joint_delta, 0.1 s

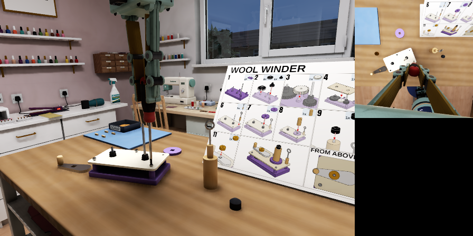R joints -1 22 125 0 34 19, 610 13 221, 0 0 -100, -31 -95 0, 31. Torso joints 160. Base. Camera 208 -296 270, 84 49 -22, 50 -87 -4

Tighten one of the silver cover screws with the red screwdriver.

R499499500500500296469 B500500500
